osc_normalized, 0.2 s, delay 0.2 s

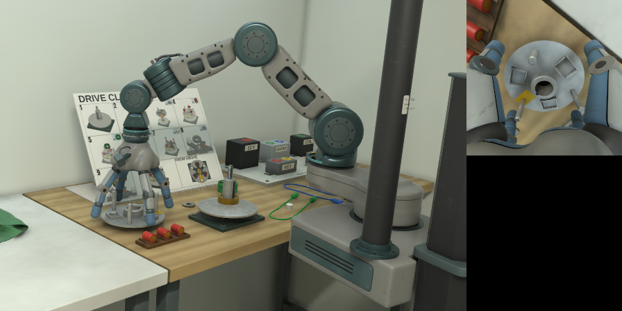R 474 398 857, 0 0 -100, 100 -1 0, 160, tips 0 -92 157, 93 0 157, 0 92 157, -93 0 158. Base. Camera -763 976 1315, 80 -55 -23, -55 -83 7

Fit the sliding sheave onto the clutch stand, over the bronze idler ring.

[0.001, -0.004, -0.004, 0.000, 0.000, 0.000, -1.00, 0.000, 0.000, 0.000, 0.000, 0.000, 0.000, 0.000, 0.000, 0.000, 0.000, 0.000, 0.000, 0.000, 0.000, 0.000]
